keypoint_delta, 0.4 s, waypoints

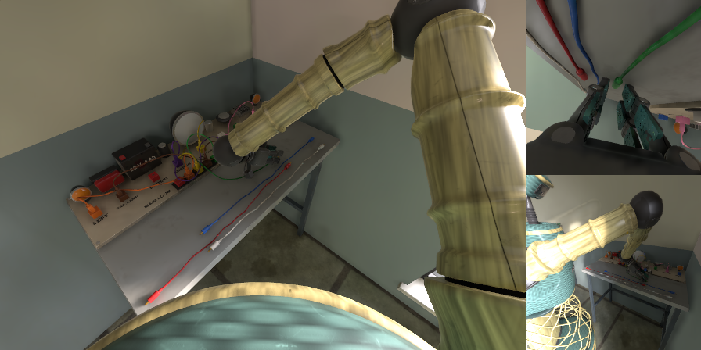R 40 531 592, 59 57 57, -70 1 71, 24. Base. Camera 566, 0 74 68, 100 0 0

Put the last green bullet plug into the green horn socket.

R499505499
